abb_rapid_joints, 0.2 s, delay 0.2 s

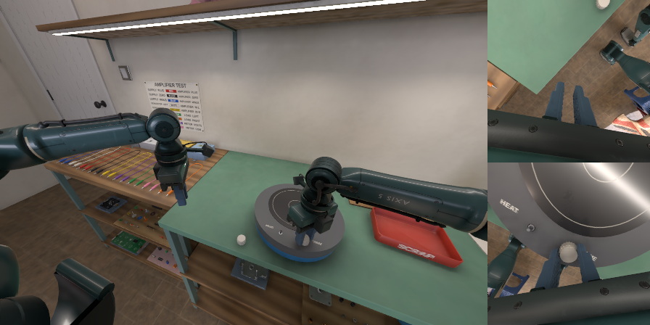R joints 90 20 -94 98 -90 87 33, 432 -26 84, 0 0 -100, 70 -71 0, 26. L joints 120 72 -110 121 102 -93 -12, 369 310 170, 0 0 -100, -87 -50 0, 16. Torso joints 335. Base. Camera 114 32 487, 80 30 -51, 35 -94 0
T_ROB_R: MoveAbsJ [90.3,19.6,-93.6,97.5,-90.5,86.5,33.2], vmax, fine, tool0;
T_ROB_R: g_MoveTo 26.5;
T_ROB_L: MoveAbsJ [119.8,71.7,-110.3,120.7,101.9,-92.7,-12.5], vmax, fine, tool0;
T_ROB_L: g_MoveTo 15.7;
Set_torso [335.2];
Set_base [0.0,0.0,0.0];

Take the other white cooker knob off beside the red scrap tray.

T_ROB_R: MoveAbsJ [91.3,19.5,-92.8,97.6,-89.3,87.5,33.2], vmax, fine, tool0;
T_ROB_R: g_MoveTo 0.2;
T_ROB_L: MoveAbsJ [119.8,71.7,-110.3,120.8,101.9,-92.7,-12.4], vmax, fine, tool0;
Set_base [0.2,0.0,0.0];
